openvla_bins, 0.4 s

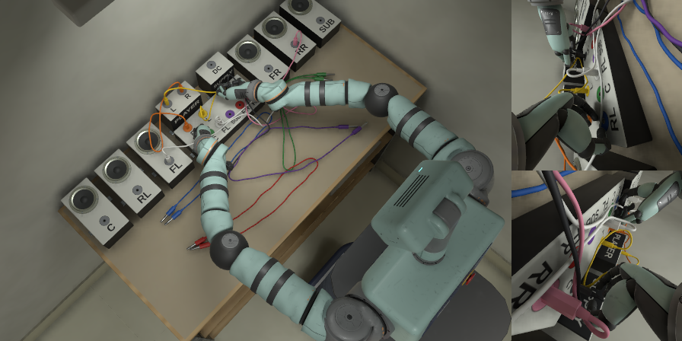R -86 -271 1521, -35 -58 73, -92 37 -14, 12, tips 14 22 90, 14 57 91, 6 37 62. L -184 -86 1492, -50 25 83, -7 94 -33, 8, tips 14 -25 91, 15 -54 92, 5 -37 62. Base. Camera 1421, 0 -34 -94

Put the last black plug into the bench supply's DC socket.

128 128 128 128 128 128 40 128 128 128 128 128 128 128 128 128 128 128 128 128 128 128 4 128 126 128 128 132 128 128 128 128 128 128 128
